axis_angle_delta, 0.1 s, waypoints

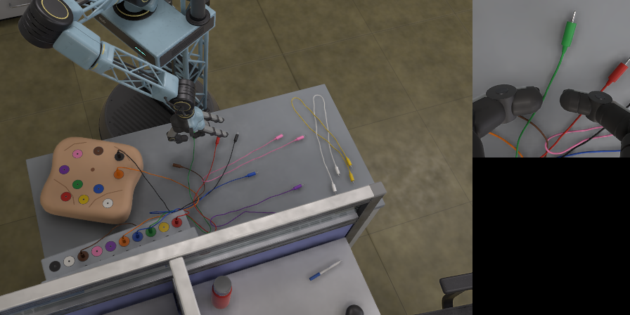R 237 456 71, -7 4 -100, -86 50 8, 16, tips 0 -21 158, 30 125 157, 0 19 160, -30 122 160. Base. Camera 952 1186 1811, -39 -28 -88, -67 74 6

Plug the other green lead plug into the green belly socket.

position: -3.5 -1.2 -3.7; rotation: 0.00 0.02 -1.00 7.7; gripper: 1.6; thumb: 0.0 0.0 0.0; index: 0.0 -0.1 0.0; middle: 0.0 0.0 0.0; ring: 0.0 0.3 -0.3
base: 0.0 0.0 0.0
